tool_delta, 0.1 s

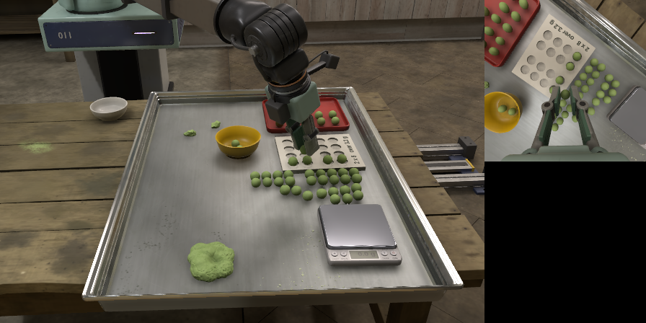R 107 425 738, 27 93 24, 66 0 -75, 17. Camera 494, -1 53 85, 100 2 0

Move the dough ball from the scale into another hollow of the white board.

R513457511503500492498
